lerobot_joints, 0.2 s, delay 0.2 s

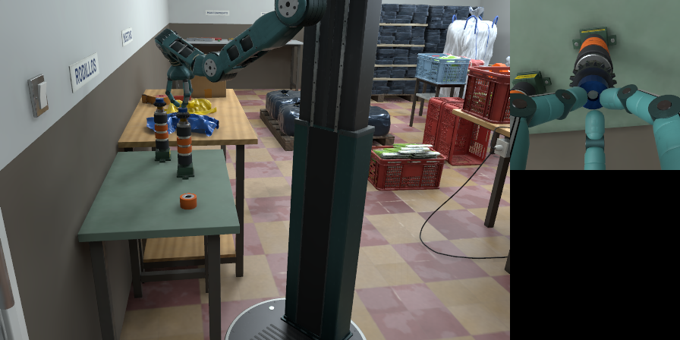R joints 87 52 59 -39 -98 -112, 44 -567 286, 0 -1 -100, 96 27 0, 14, tips 0 -17 151, 13 7 150, -13 7 150. Torso joints 766. Base. Camera 1015 725 636, -68 -64 -36, -69 73 2
{"j1.pos": 86.8, "j2.pos": 51.8, "j3.pos": 59.3, "j4.pos": -39.3, "j5.pos": -98.2, "j6.pos": -112.5, "grip.pos": 10, "thumb_x.pos": 0.0, "thumb_y.pos": -17.1, "thumb_z.pos": 150.7, "index_x.pos": 12.6, "index_y.pos": 7.3, "index_z.pos": 149.8, "middle_x.pos": -12.9, "middle_y.pos": 7.5, "middle_z.pos": 150.0, "t1.pos": 765.7, "forward.pos": 0.0, "left.pos": 0.0, "turn_left.pos": 0.0}

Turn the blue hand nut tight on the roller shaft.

{"j1.pos": 91.1, "j2.pos": 42.7, "j3.pos": 77.5, "j4.pos": -14.2, "j5.pos": -82.6, "j6.pos": -160.9, "grip.pos": 17, "thumb_x.pos": 0.0, "thumb_y.pos": -20.5, "thumb_z.pos": 153.0, "index_x.pos": 18.5, "index_y.pos": 10.5, "index_z.pos": 152.6, "middle_x.pos": -17.7, "middle_y.pos": 10.6, "middle_z.pos": 152.3, "t1.pos": 765.9, "forward.pos": 0.0, "left.pos": 0.0, "turn_left.pos": 0.0}
